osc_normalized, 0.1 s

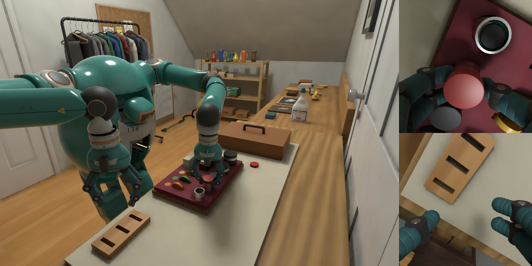R 379 -332 164, 0 0 -100, 78 62 0, 54, tips 0 -36 145, 12 35 146, -12 35 146. L 476 -47 77, -2 2 -100, -92 -39 1, 21, tips 0 20 143, 12 -18 146, -12 -17 145. Base. Camera 775 -608 508, -47 80 -37, 87 50 -2

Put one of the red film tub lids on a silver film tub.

[0.000, 0.000, 0.000, 0.000, 0.000, 0.000, 0.15, 0.000, 0.000, 0.000, 0.000, 0.000, 0.000, 0.000, 0.000, 0.000, -0.001, 0.001, -0.025, 0.000, 0.000, 0.000, 0.91, 0.000, 0.000, 0.000, 0.000, 0.000, 0.000, 0.000, 0.000, 0.000, 0.000, 0.000, 0.000]
